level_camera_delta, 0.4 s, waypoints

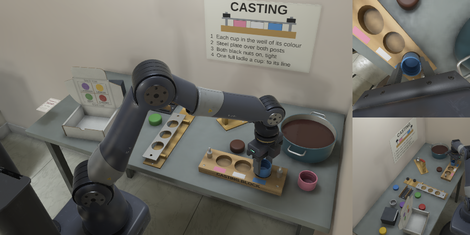R 201 771 680, 0 100 0, 79 0 61, 47. Base. Camera 824, -6 62 78, 99 10 0

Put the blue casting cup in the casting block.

R500514500501501500498 B501500500
